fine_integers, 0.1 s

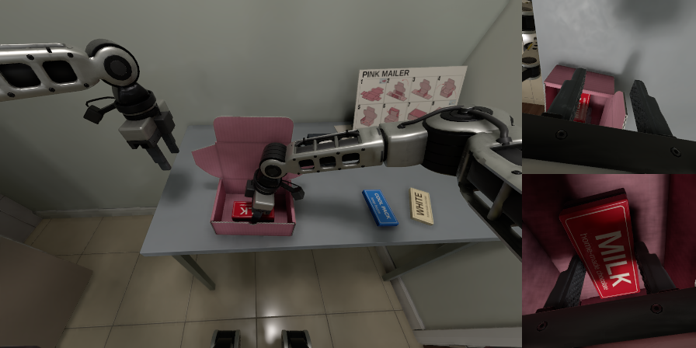R 402 17 32, 1 23 -97, -100 2 0, 55. L 451 228 199, -1 -7 -100, 100 -2 0, 50. Base. Head 0 49. Camera 118 0 513, 66 0 -75, 0 -100 0
40241,1717,3243,-20742,21219,2362,5474,45129,22775,19883,22104,21643,-831,5048,0,0,0,13,8489

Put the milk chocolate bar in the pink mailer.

40236,1706,2990,-20723,21216,2359,7174,45126,22775,19860,22103,21644,-834,5048,15,-2,0,7,8487
